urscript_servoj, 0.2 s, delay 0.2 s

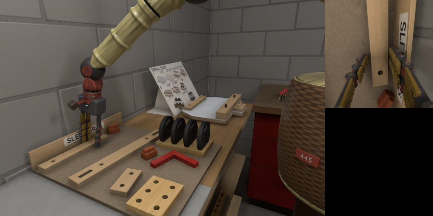R joints 34 65 20 44 -5 39 110, 721 -476 44, 13 -16 -98, 63 -75 21, 48. Torso joints 424. Base. Camera 707 321 390, -32 -90 -29, -94 34 -3
servoj([0.5847, 1.1340, 0.3440, 0.7724, -0.0915, 0.6872, 1.9259])
rq_move(162)
set_torso([0.424])
set_base([0.000, 0.000, 0.0000])

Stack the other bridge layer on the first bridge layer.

servoj([0.5791, 1.1002, 0.3734, 0.8091, -0.1046, 0.6519, 1.9746])
